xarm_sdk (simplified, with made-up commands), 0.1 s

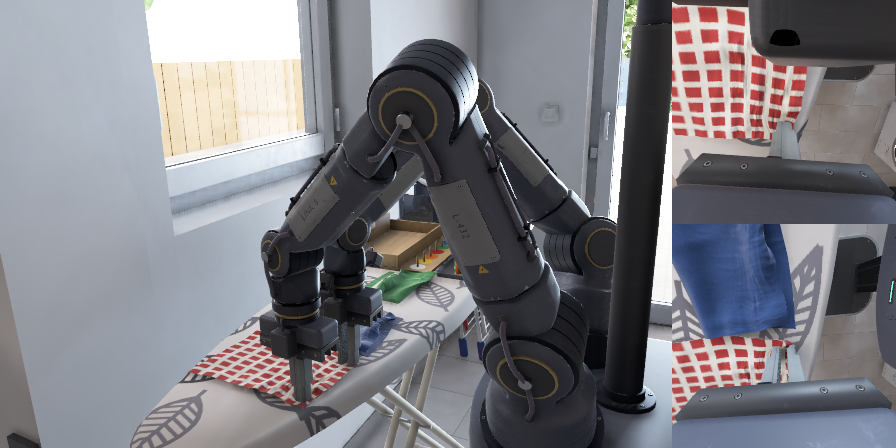R 373 123 934, 0 0 -100, -100 1 0, 9. L 382 248 934, 0 0 -100, -100 7 0, 0. Base. Camera -66 877 1399, 49 -83 -26, -86 -50 -5
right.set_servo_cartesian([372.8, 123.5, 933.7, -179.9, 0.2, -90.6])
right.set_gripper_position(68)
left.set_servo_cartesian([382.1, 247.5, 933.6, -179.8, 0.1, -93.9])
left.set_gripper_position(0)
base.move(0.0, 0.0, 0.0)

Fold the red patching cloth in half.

right.set_servo_cartesian([373.2, 122.2, 930.9, -179.9, 0.0, -90.7])
right.set_gripper_position(51)
left.set_servo_cartesian([382.2, 248.1, 933.8, -179.9, 0.2, -93.9])
base.move(0.0, -0.1, 0.0)
